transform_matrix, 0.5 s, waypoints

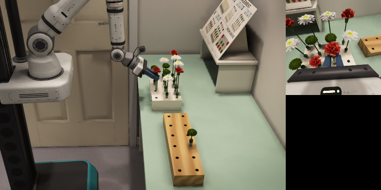R 583 3 941, 82 -14 -56, -16 -99 1, 13. Base. Camera 346 -1439 1750, 10 84 -53, 99 -11 2
matrix: 0.551 -0.159 0.819 0.583 -0.083 -0.987 -0.136 0.003 0.831 0.007 -0.557 0.941; gripper: 0.013
base: 0.000 0.000 0.000

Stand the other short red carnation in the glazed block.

matrix: 0.551 -0.169 0.817 0.580 -0.086 -0.985 -0.146 0.002 0.830 0.011 -0.557 0.903; gripper: 0.000
